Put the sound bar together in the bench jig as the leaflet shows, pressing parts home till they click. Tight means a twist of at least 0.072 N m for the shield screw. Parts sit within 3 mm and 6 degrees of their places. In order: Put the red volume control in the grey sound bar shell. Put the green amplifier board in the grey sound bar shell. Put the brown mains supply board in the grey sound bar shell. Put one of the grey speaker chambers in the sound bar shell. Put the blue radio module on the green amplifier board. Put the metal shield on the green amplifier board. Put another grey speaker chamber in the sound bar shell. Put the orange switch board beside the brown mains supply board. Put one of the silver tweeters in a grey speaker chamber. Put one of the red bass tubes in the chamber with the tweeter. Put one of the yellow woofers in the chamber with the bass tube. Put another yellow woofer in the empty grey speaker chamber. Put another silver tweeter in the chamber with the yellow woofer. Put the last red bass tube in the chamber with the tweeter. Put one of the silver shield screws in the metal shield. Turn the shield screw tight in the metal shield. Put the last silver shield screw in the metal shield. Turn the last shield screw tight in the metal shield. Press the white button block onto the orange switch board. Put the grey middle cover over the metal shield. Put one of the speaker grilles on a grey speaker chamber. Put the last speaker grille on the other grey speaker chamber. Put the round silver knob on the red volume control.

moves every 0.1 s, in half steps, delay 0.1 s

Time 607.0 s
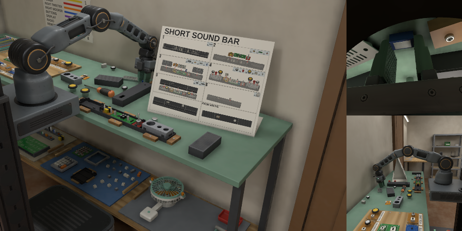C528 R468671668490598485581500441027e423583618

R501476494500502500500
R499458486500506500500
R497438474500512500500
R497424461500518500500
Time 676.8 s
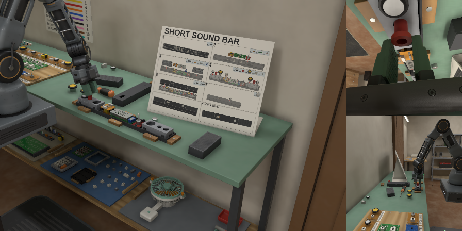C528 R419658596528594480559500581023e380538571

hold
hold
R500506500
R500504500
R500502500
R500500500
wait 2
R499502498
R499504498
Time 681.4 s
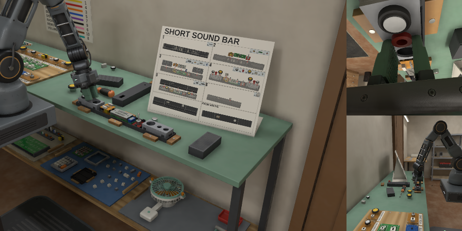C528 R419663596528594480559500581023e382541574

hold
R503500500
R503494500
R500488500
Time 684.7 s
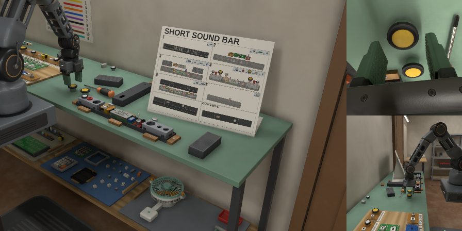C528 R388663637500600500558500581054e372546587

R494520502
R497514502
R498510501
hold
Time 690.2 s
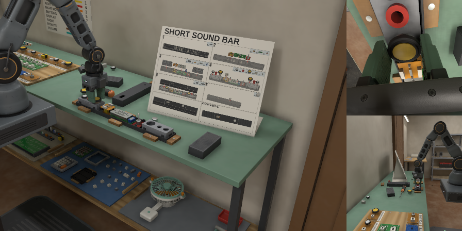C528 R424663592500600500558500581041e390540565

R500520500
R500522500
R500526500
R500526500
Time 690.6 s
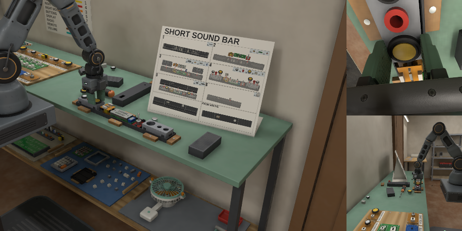C528 R424664592501600500558500581042e391541567

hold
R500520500
R500514500
R500506500
R500500500
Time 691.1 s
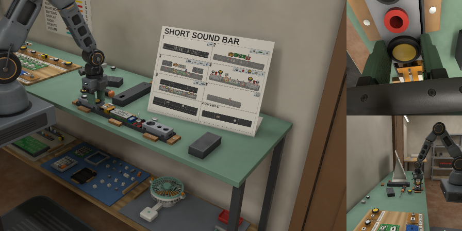C528 R424665592501600500558500581041e391541566

R500496500
R500494500
hold
R500496500
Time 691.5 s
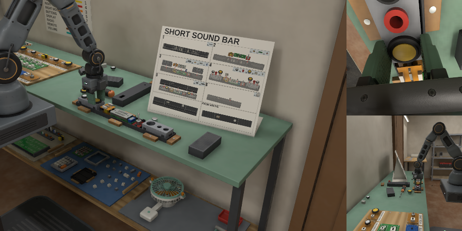C528 R424664592500600500558500581041e391541566

hold
R500498500
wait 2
R500500500
R500502500
R500504500
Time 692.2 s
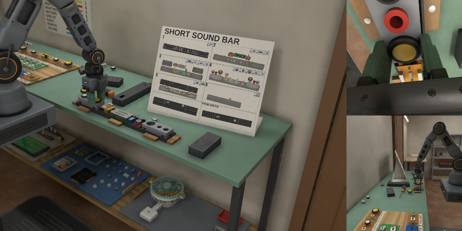C528 R424664592500600500558500581041e390541566

hold
R502502499
R502502499500500500510
R500502500
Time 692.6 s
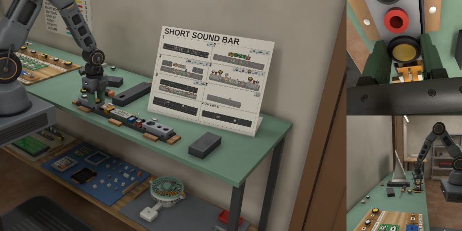C528 R424664592500600500558500581041e391541566

hold
hold
hold
hold
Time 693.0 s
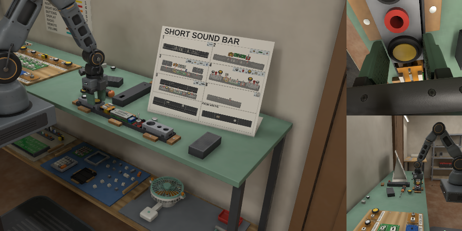C528 R424665592500600500558500581051e391541566

R500498500
R500494500
R500488500
R500480500
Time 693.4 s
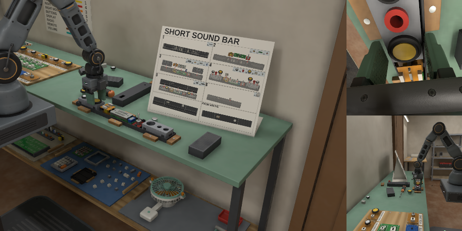C528 R424664592500600500558500581051e391541566

R500474500
R500476500
R500484500
R500492500
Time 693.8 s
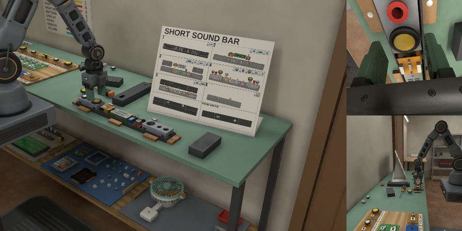C528 R424659592500600500558500581051e388538564

hold
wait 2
R496498508
R491496517500500500503
R483494534
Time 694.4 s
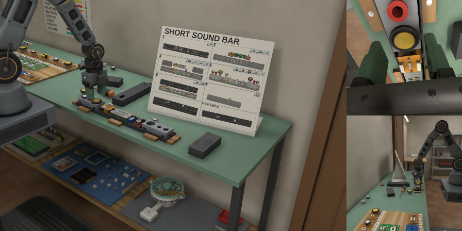C528 R424658593500600500558500581051e387538564

R475496548
R465500566
R459502576
R457506580
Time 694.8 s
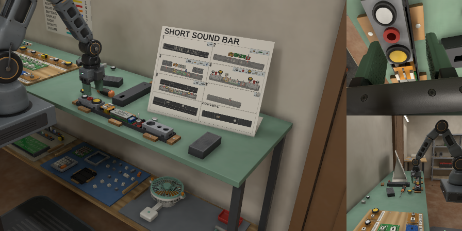C528 R419657603500600499558500581054e384539568

R457510580
R462514571
R469514558
R480512539
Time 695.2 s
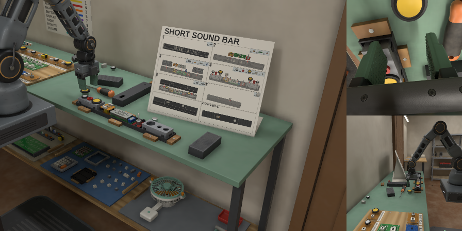C528 R410659620500600499558500581054e381542577

R489508524
hold
R500502503
hold
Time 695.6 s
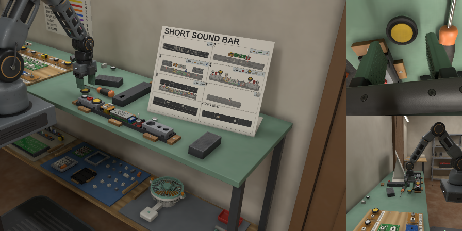C528 R406661625500600499558500581054e381544581

hold
R498502501
R495506504
R492514503
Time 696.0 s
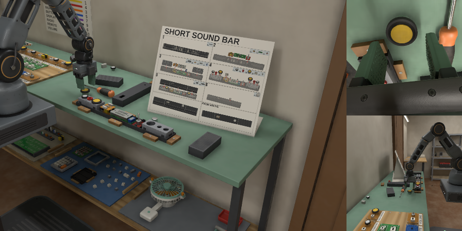C528 R406662626500600500558500581054e381544581

R492518503
R492520503
R494520505
R497516502
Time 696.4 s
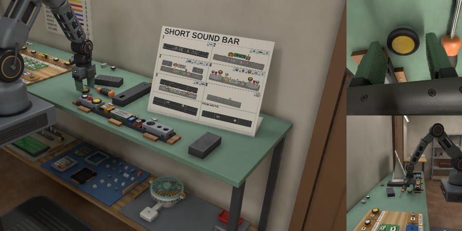C528 R405666627500600500558500581054e381546584

R500510500
R500504500
hold
hold
hold
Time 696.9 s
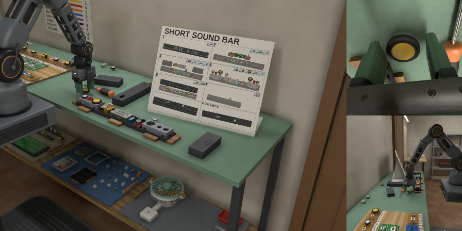C528 R404668627500600500558500581054e382547585

R499500498500500500460
R498502497500500500460
R499500498500500500460
hold
R500492500500500500460
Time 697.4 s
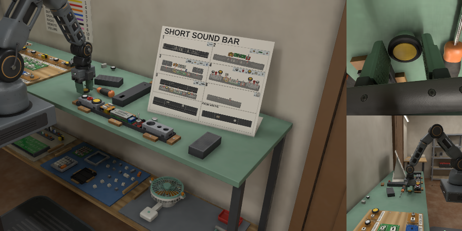C528 R404668627500600500558500581042e382547585

R500484500500500500490
R500470500500500500490
R503458500500500500490
R503446500
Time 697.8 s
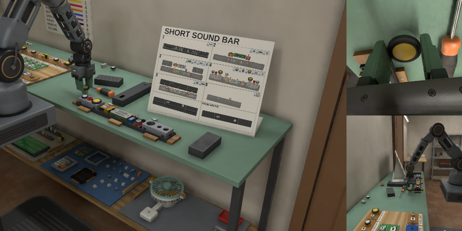C528 R404664627500600500558500581041e381546583

R500440500
R500444500
R500452500
R501466502
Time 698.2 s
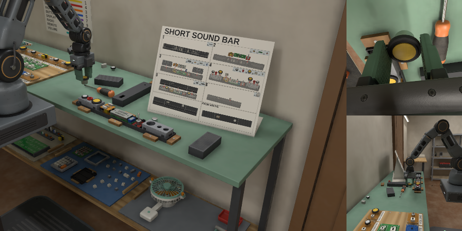C528 R404651627500600500558500581041e377540576

R501478502
R500490500
hold
R500500500
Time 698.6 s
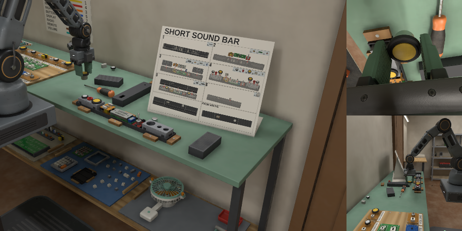C528 R404647627500600500558500581041e375538573

hold
B501500500
B509500500
B524500500
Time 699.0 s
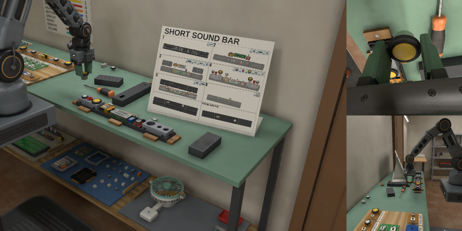C528 R404647627500600500558500581041e375538574

B540500500
B549500500
B550500500
B543500500
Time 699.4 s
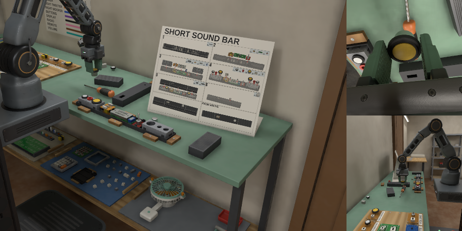C528 R413647639500600500558500581041e384538585

B531500501
B515500501
hold
R498498497
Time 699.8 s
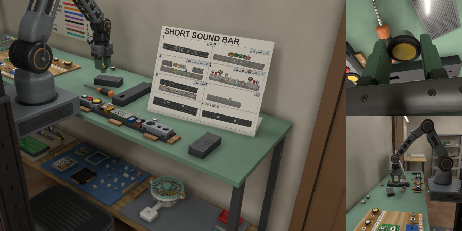C528 R422648650500600500558500581041e392538597

hold
hold
hold
R502494496
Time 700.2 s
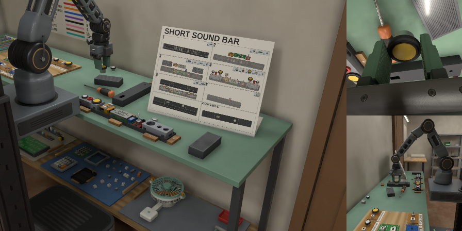C528 R421647650500600500558500581041e392538596

R505486491
R513478477
R523472461
R537472440
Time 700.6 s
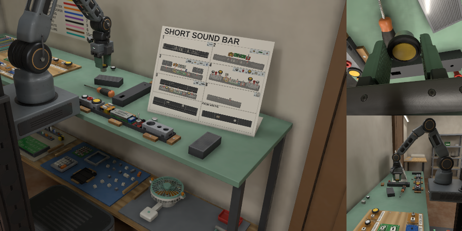C528 R423644646500600500558500581041e392537594

R547474424
R551482413
R555490408
R556498407
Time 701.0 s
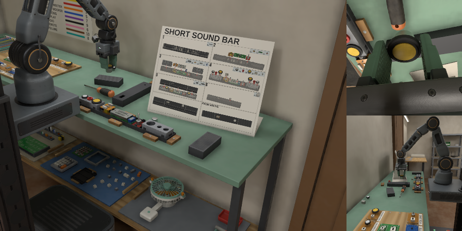C528 R432640632500600500558500581041e391533584

R558502406
R558504406
R556506407
R556508407
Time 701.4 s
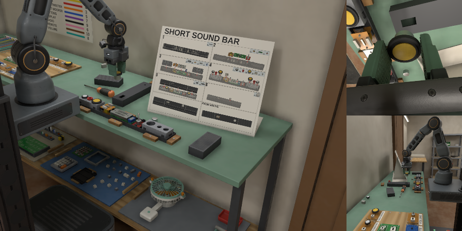C528 R444640612500600500558500581041e393532576

R558510406
R558512406
R556514407500500500500
R558516408
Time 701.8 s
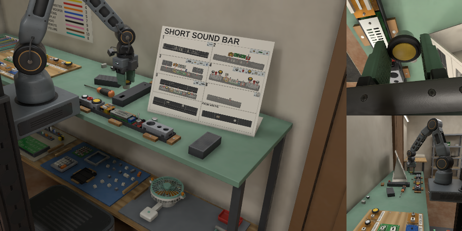C528 R458642590500600500558500581041e399533571

R558518408
R559522407
R558526408
R554532411
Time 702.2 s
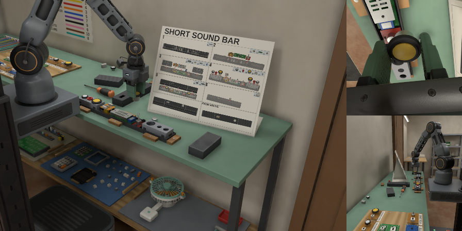C528 R469645572500600501558500581041e408536566

R553536415
R546540426
R537540440
R525532460
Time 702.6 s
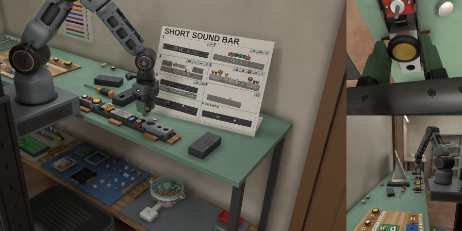C528 R480653554500600500558500581041e420543559

R515520478
R508510491
R503506498
hold
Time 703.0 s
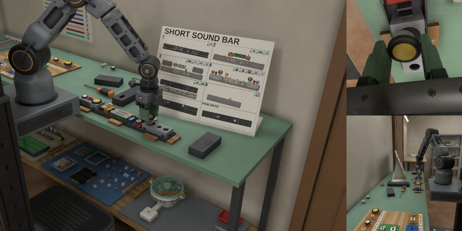C528 R483658548500600500558500581041e424547556

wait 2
R501498502
R505498503
R507500505
R507502505
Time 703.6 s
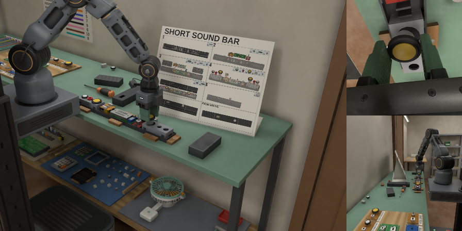C528 R484658549500600500558500581041e425547556

R502504503
R501506502
R501508502
R501506502
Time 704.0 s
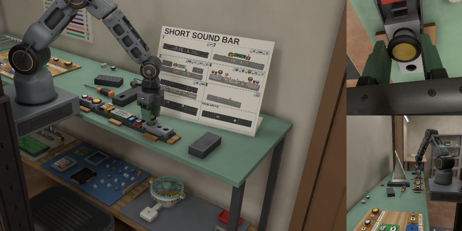C528 R485659550500600500558500581041e426548556

hold
hold
R499502498
R499504498
R500510500
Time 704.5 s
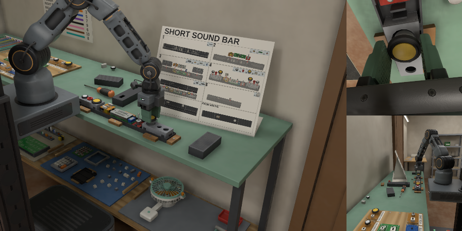C528 R485660550500600500558500581041e426549556

R500514500
R500518500
R500520500
R500520500
